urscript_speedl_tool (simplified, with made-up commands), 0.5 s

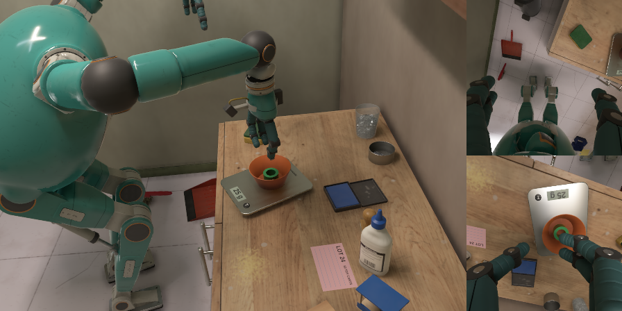R 8 577 809, 0 100 0, -35 0 94, 40, tips 0 -29 145, 12 28 147, -12 28 147. L -147 395 1204, 0 100 0, 32 0 -95, 126, tips 0 75 145, 12 -74 147, -12 -74 147. Camera 738, -7 59 80, 99 11 0

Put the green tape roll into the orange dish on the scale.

right: speedl(in_tool([0.030, -0.046, -0.037, 0.00, 0.00, 0.00]), a=5)
right: rq_move(175)
right: set_thumb([0.000, 0.000, 0.000])
right: set_index([0.000, 0.000, 0.000])
right: set_middle([0.000, 0.000, 0.000])
left: speedl(in_tool([0.000, 0.000, 0.000, 0.00, 0.00, 0.00]), a=5)
left: rq_move(0)
left: set_thumb([0.000, 0.000, 0.000])
left: set_index([0.000, 0.000, 0.000])
left: set_middle([0.000, 0.000, 0.000])
